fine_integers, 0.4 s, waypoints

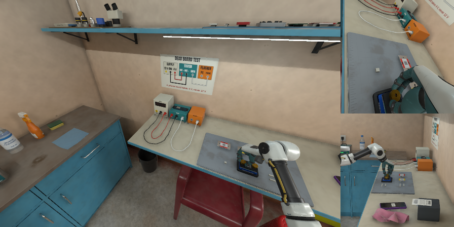R 523 -376 49, -1 0 -100, 90 43 -1, 18, tips 14 30 124, 24 63 125, 6 64 125, -9 40 58, -21 39 53. Base. Camera 84 -3 653, 82 4 -56, 4 -100 0
52278,-37581,4949,-16787,-26443,71,1837,1380,3039,12393,2364,6347,12478,566,6405,12500,-945,3967,5849,-2098,3920,5290,0,0,0

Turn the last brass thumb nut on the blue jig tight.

52309,-37599,4950,-26320,-17193,86,365,1743,4431,11999,2238,5801,12310,556,5748,12271,-1045,4067,5649,-2098,4020,5190,-4,-1,-7
